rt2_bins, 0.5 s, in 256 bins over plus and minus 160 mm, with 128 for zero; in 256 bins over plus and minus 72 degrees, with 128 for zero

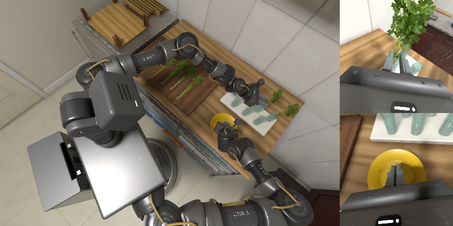R 549 -84 31, 57 40 -72, 57 -82 0, 3. L 759 -97 119, 66 -63 -42, -69 -72 0, 18. Base. Camera 138 -173 919, 18 31 -93, 87 -50 0

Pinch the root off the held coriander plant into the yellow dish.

0 128 128 125 128 128 128 203 128 128 123 128 128 128 168 128 128 128
